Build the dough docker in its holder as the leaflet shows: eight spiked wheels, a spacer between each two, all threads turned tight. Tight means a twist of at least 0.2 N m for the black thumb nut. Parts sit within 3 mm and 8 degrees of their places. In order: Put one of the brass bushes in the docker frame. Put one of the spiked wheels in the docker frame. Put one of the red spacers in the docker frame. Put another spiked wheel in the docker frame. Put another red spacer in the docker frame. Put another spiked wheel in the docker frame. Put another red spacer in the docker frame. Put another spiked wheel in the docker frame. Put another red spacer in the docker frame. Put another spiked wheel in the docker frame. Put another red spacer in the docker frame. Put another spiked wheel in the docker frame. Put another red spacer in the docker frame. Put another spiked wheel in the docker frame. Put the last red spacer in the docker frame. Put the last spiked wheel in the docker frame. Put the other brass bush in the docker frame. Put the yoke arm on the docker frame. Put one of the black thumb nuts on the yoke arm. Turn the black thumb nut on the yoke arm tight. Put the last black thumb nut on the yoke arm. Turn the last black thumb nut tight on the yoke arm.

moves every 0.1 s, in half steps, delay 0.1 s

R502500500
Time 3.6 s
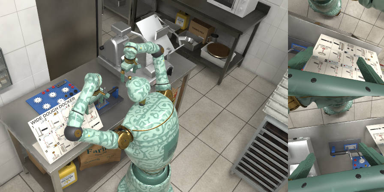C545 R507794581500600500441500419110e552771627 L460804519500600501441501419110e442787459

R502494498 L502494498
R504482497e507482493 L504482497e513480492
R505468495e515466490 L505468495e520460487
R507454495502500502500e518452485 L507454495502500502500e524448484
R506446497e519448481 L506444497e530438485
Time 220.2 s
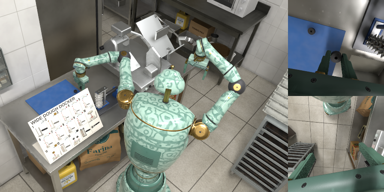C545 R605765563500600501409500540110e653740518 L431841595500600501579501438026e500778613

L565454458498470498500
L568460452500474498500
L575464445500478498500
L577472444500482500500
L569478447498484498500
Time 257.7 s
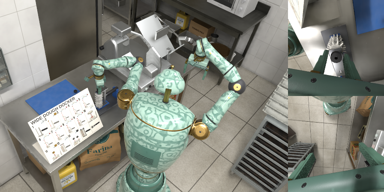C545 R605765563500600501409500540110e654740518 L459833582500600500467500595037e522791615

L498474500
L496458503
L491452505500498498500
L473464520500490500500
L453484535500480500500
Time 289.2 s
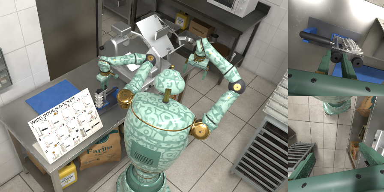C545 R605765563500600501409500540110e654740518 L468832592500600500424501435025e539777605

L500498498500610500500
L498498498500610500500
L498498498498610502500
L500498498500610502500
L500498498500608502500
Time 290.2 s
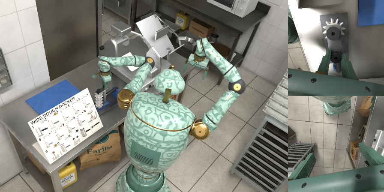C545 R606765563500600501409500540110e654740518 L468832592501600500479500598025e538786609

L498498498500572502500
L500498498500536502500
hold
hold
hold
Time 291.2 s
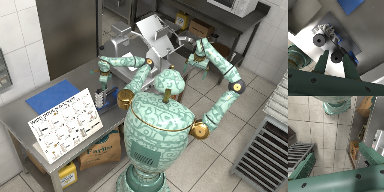C545 R605765563500600501409500540110e654740518 L468832592500600500511500599035e537788609

L500500500500446500500
L500500498500418500500
L500498498500402500500
L500498498502394500500
L500498500502390500500
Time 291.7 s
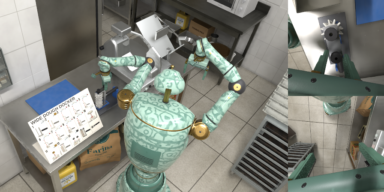C545 R606765563500600501409500540110e654740518 L468832592500600500443500582035e538784608

L500500500500390500500
L500500498500390500500
L500498498500390500500
L500498498500392498500
L500500500502392498500
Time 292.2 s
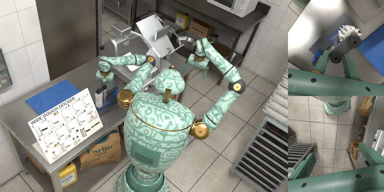C545 R606765563500600501409500540110e654740518 L468832592500600500401500488035e539779606

L500500500502390500500
L500498500500390500500
L500498498500392500500
L500500498500392500500
L500500500500390500500
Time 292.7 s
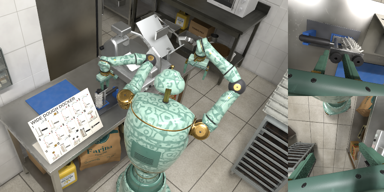C545 R605765563500600501409500540110e654740518 L468832592500600500446500416035e540776604

L498498500502390500500
L500498498502390500500
L500500498502390500500
L500500500500392500500
L500498500500392498500
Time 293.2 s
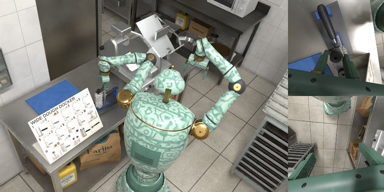C545 R605765563500600501409500540110e654740518 L468832592500600500541500409035e540773603

L500498500502392500500
L500498498502390500500
L500500498500390500500
L500500498500390500500
L500500500500392500500
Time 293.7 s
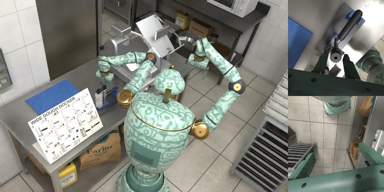C545 R605765563500600501409500540110e654740518 L468832592500600500599500484035e539771602

L500498500500392500500
L500498500500390500500
L500500498502394500500
L500500498502404500500
L498498498500430500500
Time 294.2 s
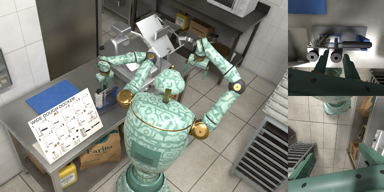C545 R605765563500600501409500540110e654740518 L468832592500600500566500575035e539769601

L498498500500466500500
L500500500500490500500
hold
L500500498500500500478
hold
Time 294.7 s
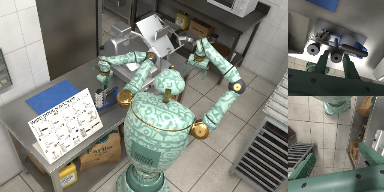C545 R606765563500600501409500540110e654740518 L468832592500600500559500581025e539769601

hold
hold
L498498498500520500500
L498498498500554500500
L500498498500582500500
L500498498500600500500
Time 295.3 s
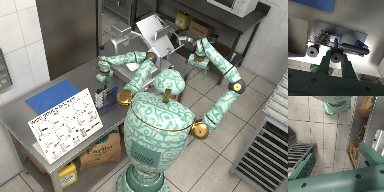C545 R606765563500600501409500540110e654740518 L468832592500600500582500558025e539770602

L500498498500608500500
L500498498500610500500
L500498498500610500500
L500498498500610500500
L500498498500608500500
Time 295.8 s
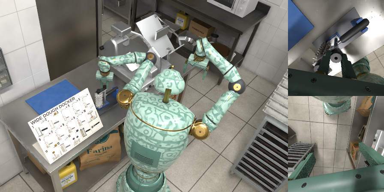C545 R605765563500600501409500540110e654740518 L468832592500600500596500473025e539771602

L500498498500608502500
L500498500498610502500
L500498500498610500500
L500498500500610500500
L500498498500610500500
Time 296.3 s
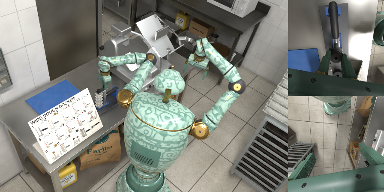C545 R605765563500600501409500540110e654740518 L468832592500600500531500405025e539774604

L500498498500608500500
L500498498500608500500
L500498498500610500500
L500498498498610500500
L500498498498608500500
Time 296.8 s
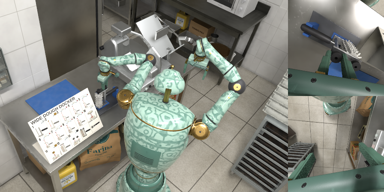C545 R605765563500600501409500540110e654740518 L468832592500600500438500421025e539777605

L500498498500608500500
L500498498500610502500
L500498498500610502500
L500498498500610502500
L498498498498610502500
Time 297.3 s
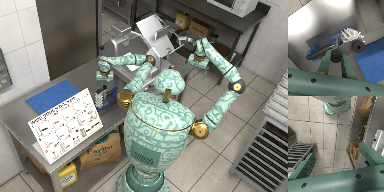C545 R606765563500600501409500540110e654740518 L468832592500600500400500508025e539780606

L498498498498608502500
L500498498500608502500
L500498498500610500500
L498498498500610500500
L498498498500604502500
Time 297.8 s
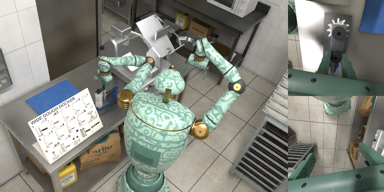C545 R605765563500600501409500540110e654740518 L468833592501600500452500588025e538785608

L500498498500596502500
L500498498500570502500
L500498498500536500500
hold
hold
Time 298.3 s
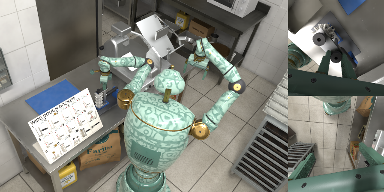C545 R605765563500600501409500540110e654740518 L468833592500600500510500599025e537789609

hold
hold
L500498498500500500510
hold
hold
hold
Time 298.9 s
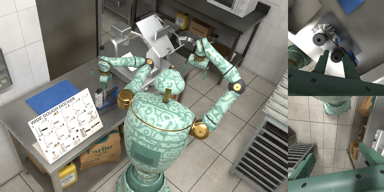C545 R605765563500600501409500540110e654740518 L468832592500600500511500599035e537788609

L500500498500480500500
L500500498500446500500
L500498500500418500500
L500498500500400500500
L498498498502394500500
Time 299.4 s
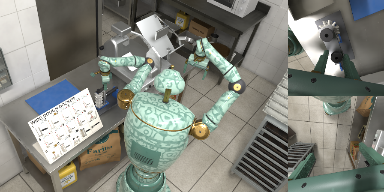C545 R606765563500600501409500540110e654740518 L468832592500600500460500591035e538785608

L500500498502392500500
L500500498500390500500
L500498500500390500500
L500498500500390500500
L500498498500392498500
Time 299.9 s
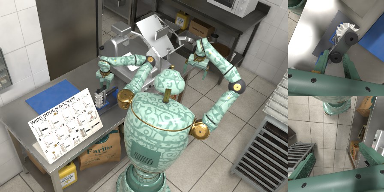C545 R606765563500600501409500540110e654740518 L468832592500600500401500517035e539780606

L500500498500392500500
L498500500500390500500
L500498500502390500500
L500498498502390500500
L500498498500392500500
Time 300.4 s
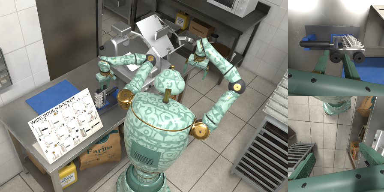C545 R605765563500600501409500540110e654740518 L468832592500600500432500427035e539776605

L500500500500392500500
L500500500502390500500
L500498498502390500500
L500498498502392500500
L500500500500392500500
